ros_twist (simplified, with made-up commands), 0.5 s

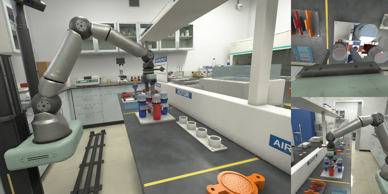R 559 97 125, 1 0 -100, 17 -99 0, 68. Camera 342 -735 283, 22 96 -20, 97 -23 -5

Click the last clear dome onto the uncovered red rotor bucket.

twist: {linear: {x: -0.034, y: -0.001, z: 0.078}, angular: {x: 0.00, y: 0.00, z: 0.00}}
gripper: {position: 0.068}
